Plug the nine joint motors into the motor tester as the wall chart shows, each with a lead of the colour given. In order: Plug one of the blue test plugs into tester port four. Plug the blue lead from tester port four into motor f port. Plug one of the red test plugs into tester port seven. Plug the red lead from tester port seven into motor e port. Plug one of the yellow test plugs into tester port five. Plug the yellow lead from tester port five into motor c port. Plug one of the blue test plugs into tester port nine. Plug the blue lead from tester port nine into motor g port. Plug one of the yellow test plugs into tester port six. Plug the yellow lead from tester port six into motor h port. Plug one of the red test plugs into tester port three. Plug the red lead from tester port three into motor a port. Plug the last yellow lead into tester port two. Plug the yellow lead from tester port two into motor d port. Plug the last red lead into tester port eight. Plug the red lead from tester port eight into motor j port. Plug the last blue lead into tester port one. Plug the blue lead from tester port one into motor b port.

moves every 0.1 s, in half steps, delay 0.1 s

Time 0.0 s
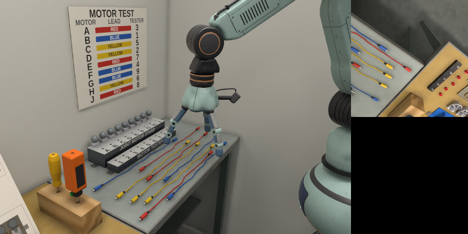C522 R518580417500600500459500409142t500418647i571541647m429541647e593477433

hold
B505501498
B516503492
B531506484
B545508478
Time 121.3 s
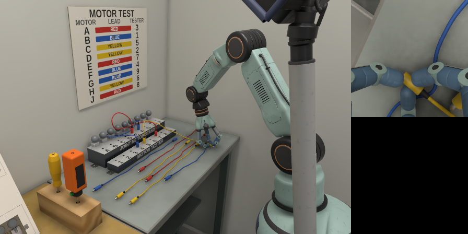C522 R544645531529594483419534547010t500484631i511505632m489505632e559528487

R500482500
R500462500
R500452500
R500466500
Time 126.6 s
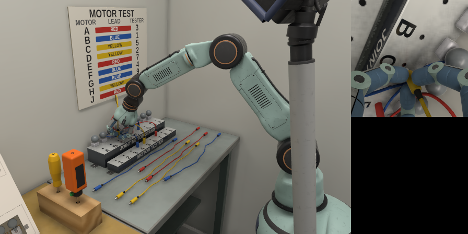C522 R445624509463590524423456546007t500490642i511505634m488504634e542529466

hold
hold
R499502502
R499504502
R499506502
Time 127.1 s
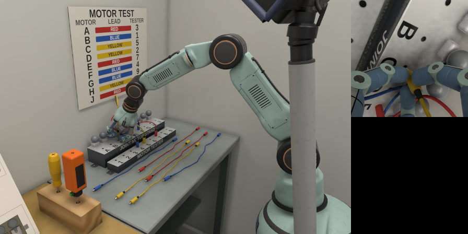C522 R445625509463590525423456546007t500490642i511505634m488504634e541529466

R500508500
R500508500
R500508500
R500510500499500497500
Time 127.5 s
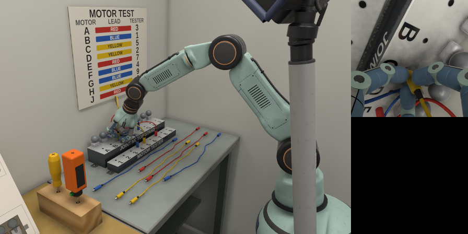C522 R445626509463590525423456546007t500490642i511505634m488505634e541530467

R500512500497500496500
R500512500495500496500
R500514500
R500514500497500496500
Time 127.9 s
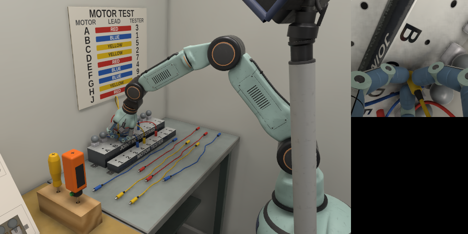C522 R445627509465591523422458547007t500491642i511505634m488504634e540531467

R500512500499500497500
hold
hold
R497508501496500494500t500502499i490496493m511496493
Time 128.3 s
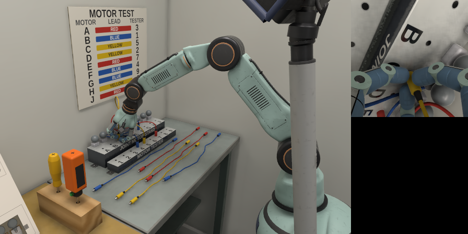C522 R445627509465591523422459547007t500491642i511505634m488504634e540531467

R496506503493500488500t500501500i496498498m504499498
R493504505487500481500t500499500i501501500m499501500
R490500506483500476500t500497500i503502500m497502500
R490498506483500476500t500494500i505503500m495503500
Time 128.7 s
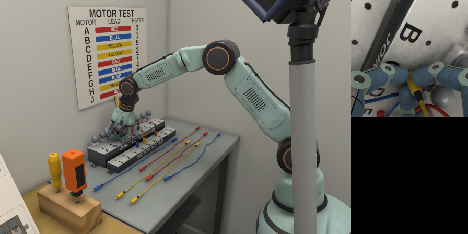C522 R445627509478596515418473550010t500489642i513506634m486504634e535537470

R492498507484498479500t500486494i510506499m491507499
R496498505489498486500t500489491i505504499m496505499
R497498501493500492500t500496492i499500499m501502499
Rt500503497m502502501
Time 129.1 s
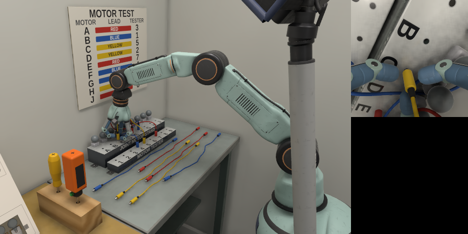C522 R444626510489599506415487551025t500477633i517509632m482508632e529544473

Rt500504500i497500501m503502501
R499500502t500503500m503502500
Ri499500500
Rt500505499i495497499m505499500
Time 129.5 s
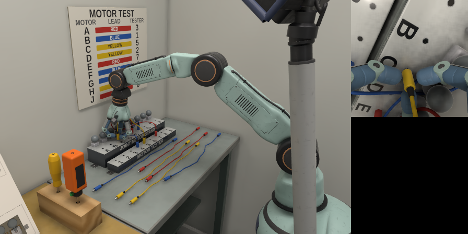C522 R444626510489599506415488552019t500482633i515509633m485508632e529545473

Rm504498500
Rt500505500i496497500m504498500
Rt500504500i496498500m504497500
Rt500499500i500500501m504497500
Rt500503498i495497497m505497497
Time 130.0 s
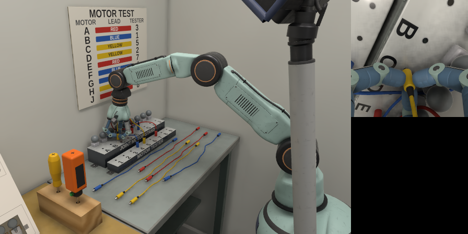C522 R444626510489599506415488551009t500487633i511506633m489506633e529545473

Rt500511493i486492489m513492489
Rt500513491i483490485m516491485
Rt500514491m516491486
Rt500515489i482489483m518490484
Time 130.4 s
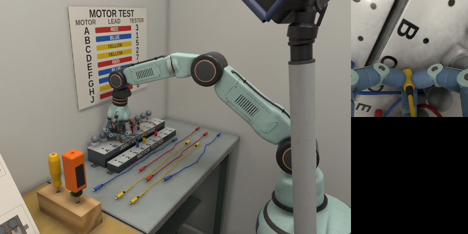C522 R444626510489599506415488551006t500487632i509505632m491505632e529545473

Rt500517488i480488481m519489482
Rt500517487i479488480m520489481
hold
R497504501
R499508502
R500512500
